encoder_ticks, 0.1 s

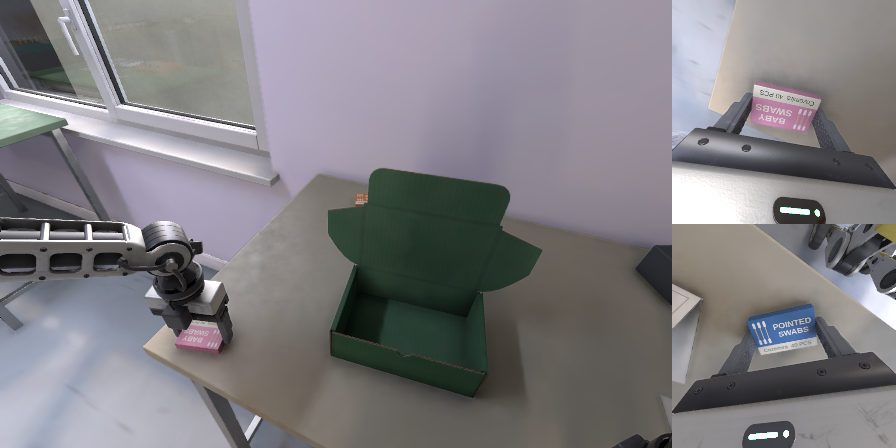R joints 68 73 -104 128 -119 67 28, 286 -280 19, 0 0 -100, -55 83 0, 81. L joints 77 68 -107 106 -105 63 -131, 380 336 18, 1 1 -100, 12 -99 -1, 81. Torso joints 421. Base. Camera 124 21 526, 76 20 -62, 25 -97 0
2819,2879,859,3500,697,2807,2366,81,2923,2819,828,3250,858,2770,559,81,421,0,0,2048

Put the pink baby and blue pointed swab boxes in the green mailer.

2851,2906,887,3537,740,2850,2354,80,2957,2843,849,3283,880,2817,553,80,421,0,0,2048
